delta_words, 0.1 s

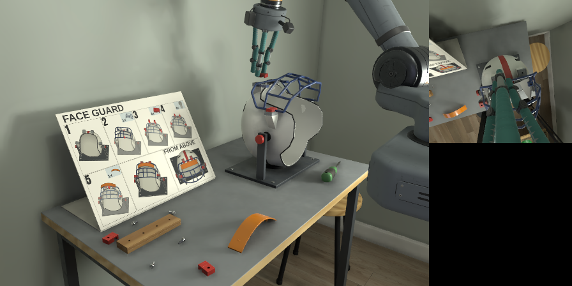R 142 142 1184, -11 97 22, 19 -20 96, 24. Camera 472, 0 31 95, 100 0 0

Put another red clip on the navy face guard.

R left 2 down 1 near 2 close 5
